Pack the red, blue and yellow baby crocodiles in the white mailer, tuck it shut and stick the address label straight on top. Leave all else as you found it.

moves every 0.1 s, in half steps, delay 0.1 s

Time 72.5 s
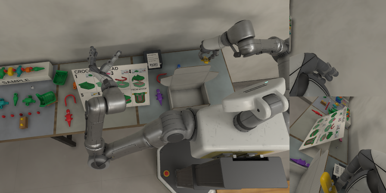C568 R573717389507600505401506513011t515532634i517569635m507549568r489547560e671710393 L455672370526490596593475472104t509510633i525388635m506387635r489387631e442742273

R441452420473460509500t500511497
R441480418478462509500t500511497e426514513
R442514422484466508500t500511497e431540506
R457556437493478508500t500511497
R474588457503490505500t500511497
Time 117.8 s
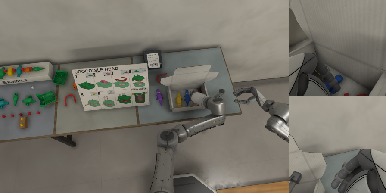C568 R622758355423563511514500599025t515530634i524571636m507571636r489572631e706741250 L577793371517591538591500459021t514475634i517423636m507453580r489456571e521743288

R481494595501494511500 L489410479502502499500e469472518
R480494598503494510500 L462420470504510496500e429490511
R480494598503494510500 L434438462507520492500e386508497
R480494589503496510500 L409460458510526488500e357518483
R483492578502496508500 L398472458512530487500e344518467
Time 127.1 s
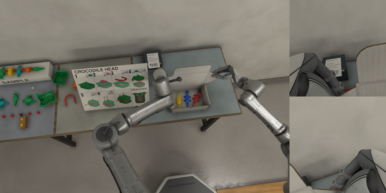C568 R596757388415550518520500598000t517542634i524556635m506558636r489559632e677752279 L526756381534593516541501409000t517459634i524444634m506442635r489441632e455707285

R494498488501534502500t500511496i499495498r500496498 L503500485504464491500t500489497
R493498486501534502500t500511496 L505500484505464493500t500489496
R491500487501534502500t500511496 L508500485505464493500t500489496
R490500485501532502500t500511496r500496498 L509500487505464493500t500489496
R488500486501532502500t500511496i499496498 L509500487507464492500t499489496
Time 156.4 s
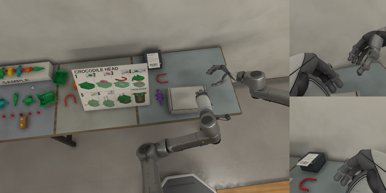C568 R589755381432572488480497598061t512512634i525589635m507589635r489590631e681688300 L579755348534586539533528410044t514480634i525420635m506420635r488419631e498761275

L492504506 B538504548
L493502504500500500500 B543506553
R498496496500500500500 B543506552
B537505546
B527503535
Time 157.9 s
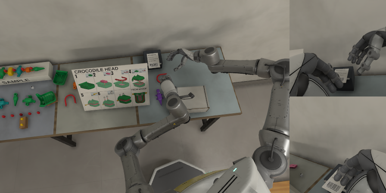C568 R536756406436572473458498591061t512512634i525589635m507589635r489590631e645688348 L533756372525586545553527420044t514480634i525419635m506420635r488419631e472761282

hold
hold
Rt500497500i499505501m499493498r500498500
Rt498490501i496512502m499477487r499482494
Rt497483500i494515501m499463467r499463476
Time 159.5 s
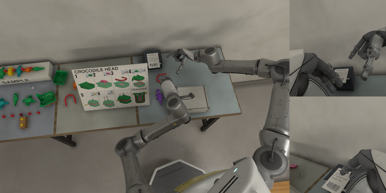C568 R536756406436572473458498591073t509490633i516612634m507547580r490544571e645688348 L534755372525586545553527420046t513482634i525415636m506424633r488421630e472761282

Lt497522498i494481497m501515462r501527450
Lm501502477r501510462
Lm501502490r501501485
Li499499500m500501494r501500494
Lm500501496r500499497
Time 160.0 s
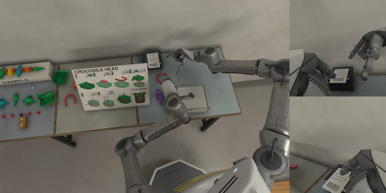C568 R536756406436572473458498591073t509490633i516612634m507547580r490544571e645688348 L534755372525586545553527420074t509510633i517388634m507452584r489457574e472761282

hold
hold
hold
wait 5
R498498496504498498500t501504501i500493502 L497500495501502497500t501495501i500502501e487496500
R496498497507494496500t501508501i500489502 L494502492499506494500t501492501i499506501e473494496
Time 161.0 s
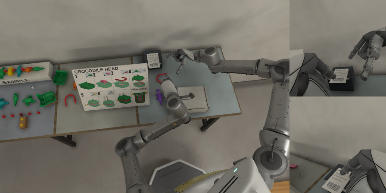C568 R536756406436572473458497591073t509490633i516612634m507547580r490544571e645688348 L534755372525586545553527420073t509510633i517389635m507453580r489456571e472761282

R495500498515488495500t502511501i500487501 L487508488497512486500t502490501i500509501e463502481
R494502496523480493500t502511500i500489500 L481512485495520480500t502490500i500510500
R494506496530474489500t502510500i500491500 L476520479493526472500t502490500i500509499
R492506497536470486500t501509500i500490500 L472522476494532465500t502490500i500509500
R489506496539466485500t502510500i500490500 L469526473493534463500t502490500i500509500
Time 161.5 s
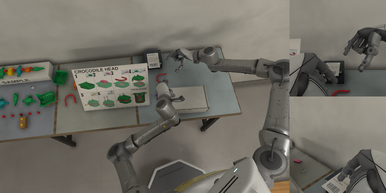C568 R536757407445581478444484581048t511506634i516593636m507547580r490544571e644690349 L531759368545581536543515411050t511495634i516404635m507453580r489456571e462763275

R489506496542464485500t502510500i500490500 L469524473494534465500t502489500i500510500
R491508496542464485500t502509500i500490500 L475522477495528469500t502490500i500511500
R493510495542464485500t501509500i500489500 L479518481495524473500t502491500i500511500
R491510496541464484500t501508500i500489500 L487510487495516482500t501492500i500511500
R491510496543464483500t501507500i500494500 L489504492496510488500t501493500i500511500
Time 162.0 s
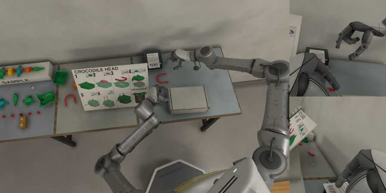C568 R534760407461592496419468549025t514521634i516577636m507547580r490544571e641693350 L526765362573567517521501402027t514479634i516420636m507453580r489456571e448765261

R491508496544464485500t501508500i500494500 Lt501493500i500511500
R493510495542464485500t500500499i500496499 Lt502491500i500506499
R492512493540464486500t500504499i501491498m500500498r500500498 L501498497t501491500i500506499
R492512493541464488500t500501500i500499500m500501500r500499500 Lt500497499i501507498m500500499r500500499
R493514495543464487500t500503501m500500501r500500501 Lt500501500i500500501m500500501r500501500
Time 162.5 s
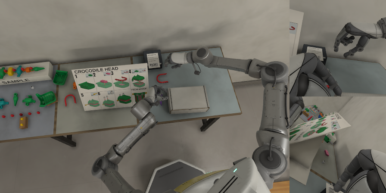C568 R532764407471593522405469507013t515527633i517567635m507547579r490544570e639696351 L525765362575564514519500402008t516467634i517433635m507453580r489456571e445763259

R494516496543464487500t500503501 Lt500499501i500500501m500500501
R493514495541462488500t500502500i500499500 Lt500497501
R493516495541462488500t500502500i499501500 L499498498502500499500t500498499i500503499m500500499
R494516496542462490500 Lt501498500i500501500m500500499
R494516496542464490500i500501500 Lt500499500
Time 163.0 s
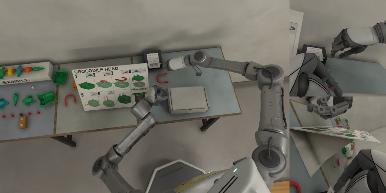C568 R530768408468583546408484465011t515531634i516569636m507547580r490544572e638703351 L525765362576564514519500402005t516466634i517435635m507453580r489457571e445763259

R496518496541464488500 Li500499500
R496518496543464487500
R495516498544462489500
R495516498542462490500
R497516499542462490500
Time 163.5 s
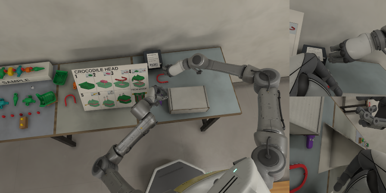C568 R529772408456564563425512435011t515531634i517569636m507547581r490544572e637710350 L525765362576564515519500402005t516465634i517435635m507453580r489457571e445764259

R497516499542462490500
R497518499540462491500
R496516500540462491500
R496516502541462493500
R498514501541460493500
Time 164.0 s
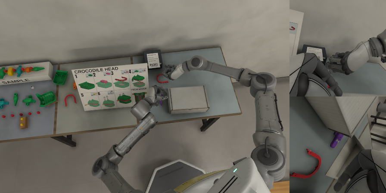C568 R527776409438544565452544424011t515531634i517569636m507547581r490544572e636717349 L525765362576564515519500402005t516465634i517435635m507453580r489457571e445764259

R498514501541460493500
R497514504541460493500
R497514504539460494500
R497512504538460492500
R497514504538460492500
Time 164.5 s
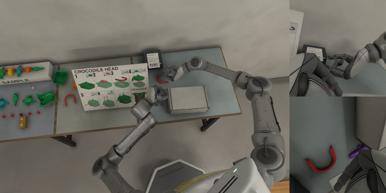C568 R526780410418527551483573433011t515531634i517569636m507547581r490544572e634724347 L525765362576564515519500402005t516465634i517435635m507453580r489457571e445764259

R495510503538462494500
R496510502533468494500
R498506501527476495500
R498502501518484495500
R498500501510490497500
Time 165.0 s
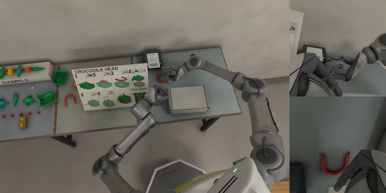C568 R525783410407519531503589455011t515531634i517569636m507547581r490544572e630727347 L525765362576564515519500402005t516465634i517435635m507453580r489457571e445764259

hold
hold
R501498497
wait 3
L501500497
hold
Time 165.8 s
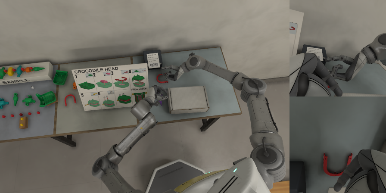C568 R524783410406519529505590458011t515531634i517569636m507547581r490544572e629727347 L525765362576564515519500402005t516465634i517435635m507453580r489457571e445764259

hold
R500496500
hold
hold
R492498502
R485500510
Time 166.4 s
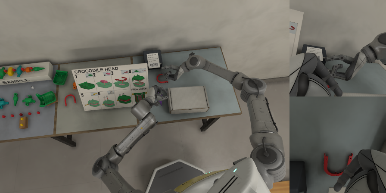C568 R524783410406519529505590458011t515531634i517569636m507547581r490544572e629727347 L525765362576564515519500402005t516465634i517435635m507453580r489457571e445764259

R473502518
R465502524
R465502524
R469500523
R474498520 L501498497
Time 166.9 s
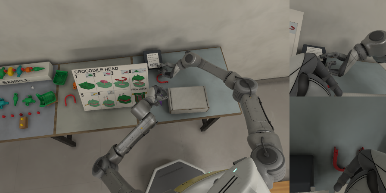C568 R518784416406519529505590457011t515531634i517569636m507547581r490544572e619729349 L525765362576564515519500402005t516465634i517435635m507453580r489457571e445764259

R477500516
R480500514
R483500511
R491498505
hold
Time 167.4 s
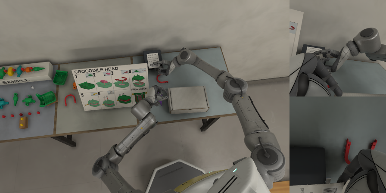C568 R512784421406519529505590458011t515531634i517569636m507547581r490544572e607729349 L525765362576564515519500402005t516465634i517435635m507453580r489457571e445764259

hold
hold
R501498497
hold
Rt501504500i500496500
Rt501506500i500495500
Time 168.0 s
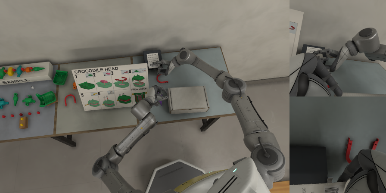C568 R511784421406519529505590458011t515531634i517569636m507547581r490544572e607730349 L525765362576564515519500402005t516465634i517435635m507453580r489457571e445764259

Ri500494500
Rt501505500i501494500
Rt501505500i501494500
Ri501494500
Rt501505500i501494500
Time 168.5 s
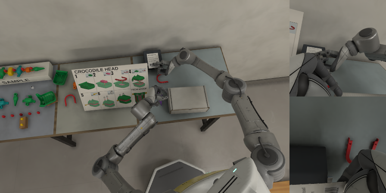C568 R511784421406519529505590458000t517540634i518560636m507547581r490544572e607730349 L525765362576564515519500402005t516465634i517435635m507453580r489457571e445764259

Rt501505500
Ri500497499
Rt500503499i500495499m500500499r500500499
Rt501507497i501491497m500500497r500500497
Rt501508497i502490497m500500496
